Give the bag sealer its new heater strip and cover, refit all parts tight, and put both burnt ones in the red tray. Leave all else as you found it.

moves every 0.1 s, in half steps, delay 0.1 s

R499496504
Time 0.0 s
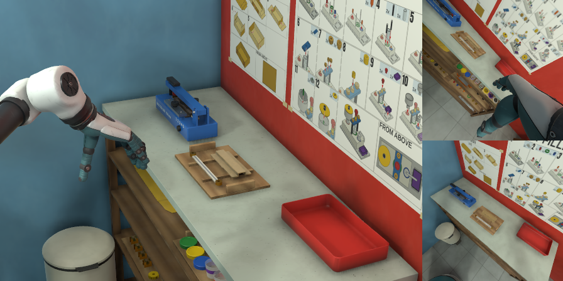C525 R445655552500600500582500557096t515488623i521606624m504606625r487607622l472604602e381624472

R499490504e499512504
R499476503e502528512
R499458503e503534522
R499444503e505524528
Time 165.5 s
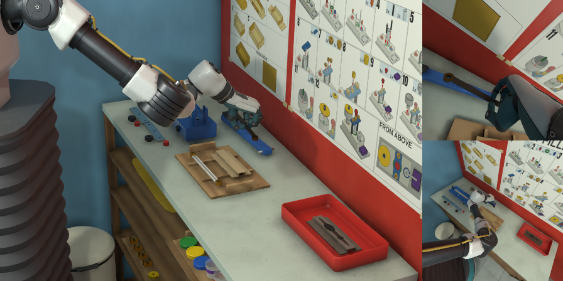C525 R522699697511599506597488520001t519535606i520556608m506545563r490543556l478542551e467642612

R499498503
hold
hold
hold
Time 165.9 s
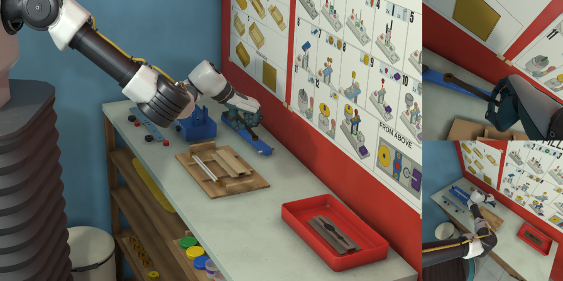C525 R522699697511599506597488519001t519535606i520556608m506545563r490543556l478542551e467642612

hold
B498499500
B495497500
B491495500
B487493500
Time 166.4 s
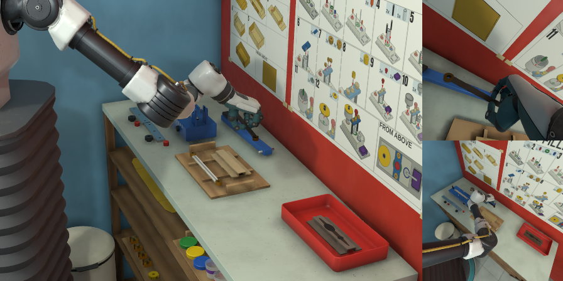C525 R523699695511599505597488520001t519535606i520556608m506545563r490543556l478542551e468642610

B482491500
B478489500
B475488500
B472486500
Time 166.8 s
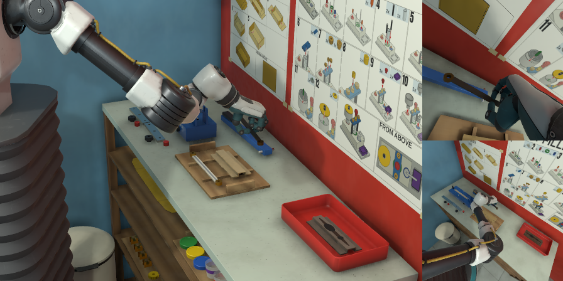C525 R526699686511599506597488519001t519535606i520556608m506545563r490543556l478542551e471642602

B469484500
B465482501
B462481501
B460480500
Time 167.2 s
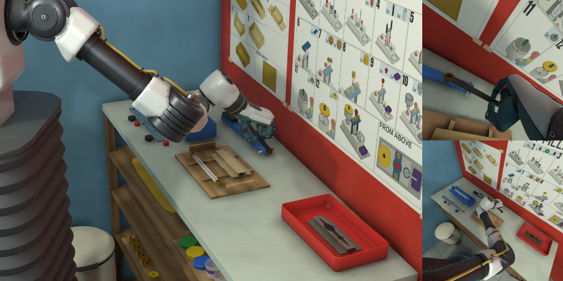C525 R532699672511599506597488520001t519535606i520556608m506545563r490543556l478542551e477642587

B458479500
B457478500
B455477500
B454476500
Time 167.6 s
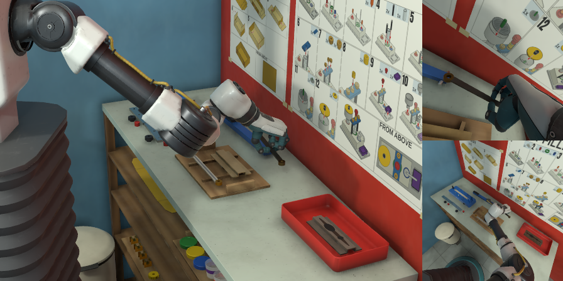C525 R539699654511599506597488520001t519535606i520556608m506545563r490543556l478542551e484642569

B453476501
B452475501
B451475500
B451475500
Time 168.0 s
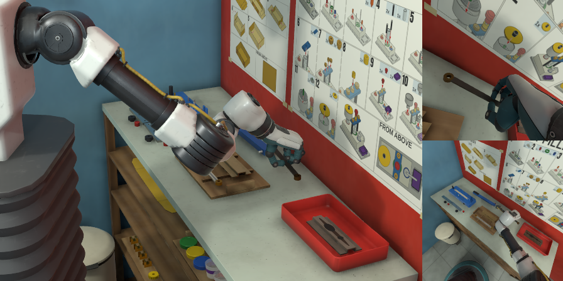C525 R546699633511599506597488520001t519535606i520556608m506545563r490543556l478542551e492642549

B452476500
B454477500
B455477500
B457478500
